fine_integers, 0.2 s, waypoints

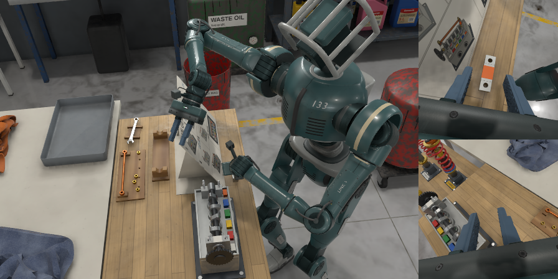R 463 -223 329, 71 26 -65, 35 -94 1, 30. L 249 -188 72, -35 -58 -74, -86 51 0, 50. Base. Camera 968 645 1257, -43 -59 -68, -78 63 -5
46256,-22259,32943,-26827,-4916,-12424,3039,24943,-18760,7227,12147,-21324,4670,5032,0,0,0

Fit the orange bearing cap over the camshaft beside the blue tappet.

46250,-22238,32936,-26825,-4911,-12422,3039,24348,-19239,2790,12168,-21320,4674,3432,-13,27,-1
